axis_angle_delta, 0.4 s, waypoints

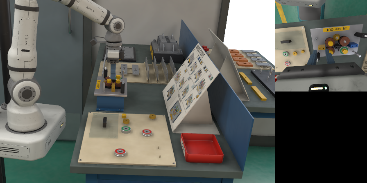R 376 205 142, 1 -1 -100, -16 99 -1, 29. Base. Camera 641 -1261 685, -10 92 -38, 99 13 6

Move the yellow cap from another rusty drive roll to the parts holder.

position: -2.2 3.5 -2.5; rotation: 0.15 0.89 -0.43 0.6
base: 0.0 0.0 0.0
